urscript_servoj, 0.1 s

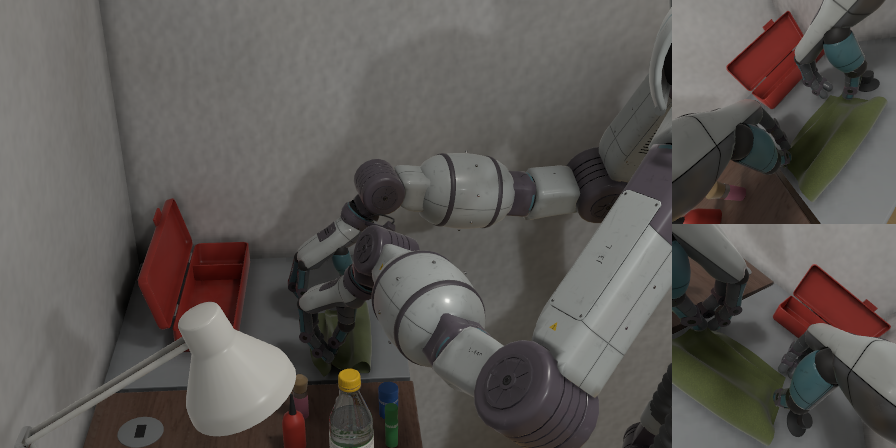R joints 29 14 -34 90 20 -65 7, 672 -6 36, -1 -1 -100, 89 46 -1, 29, tips 21 33 153, 30 83 155, 5 83 155. L joints 33 41 -55 107 15 -67 55, 602 150 45, 0 1 -100, -100 4 0, 0, tips 24 -58 151, 30 -76 153, 6 -55 152. Torso joints 569. Base. Camera 69 1449 1043, 32 -82 -47, -94 -35 -4
servoj([0.5036, 0.2437, -0.5906, 1.5771, 0.3445, -1.1386, 0.1193]) # right
rq_move(192) # right
set_thumb([0.021, 0.033, 0.153]) # right
set_index([0.030, 0.083, 0.155]) # right
set_middle([0.005, 0.083, 0.155]) # right
servoj([0.5802, 0.7108, -0.9519, 1.8672, 0.2570, -1.1686, 0.9680]) # left
rq_move(255) # left
set_thumb([0.024, -0.058, 0.151]) # left
set_index([0.030, -0.076, 0.153]) # left
set_middle([0.006, -0.055, 0.152]) # left
set_torso([0.569])
set_base([0.000, 0.000, 0.0000])

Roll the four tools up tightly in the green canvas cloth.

servoj([0.4953, 0.2406, -0.5933, 1.5532, 0.3396, -1.1078, 0.1141]) # right
rq_move(194) # right
set_index([0.029, 0.082, 0.155]) # right
servoj([0.5796, 0.7109, -0.9519, 1.8669, 0.2573, -1.1678, 0.9681]) # left
rq_move(254) # left
set_thumb([0.025, -0.079, 0.141]) # left
set_index([0.030, -0.064, 0.149]) # left
set_middle([0.007, -0.051, 0.149]) # left
